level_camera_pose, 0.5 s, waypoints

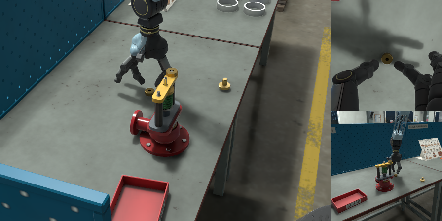R -43 824 1240, -1 100 1, -94 -1 35, 35, tips 0 -30 176, 30 101 173, 0 28 178, -30 105 172. Camera 881, 1 61 79, 100 -1 0
R489706560499600501406499535035t500500500i500500500m500500500r500500500

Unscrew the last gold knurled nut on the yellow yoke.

R494674546500600500413500549041t500497500i500522485m500503500r500514490
